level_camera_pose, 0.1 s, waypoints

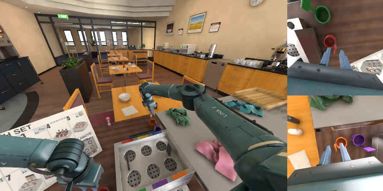R 59 457 565, 24 96 10, 42 -1 -91, 29. L -191 455 137, -1 100 1, -100 -1 5, 28. Base. Camera 582, 0 49 87, 100 0 0
R515614391524596510542499409029 L452614284499600501400499505028 B500500500

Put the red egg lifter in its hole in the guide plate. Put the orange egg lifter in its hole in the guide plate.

R515618392524596510542499409001 L452618284499600501400499508002
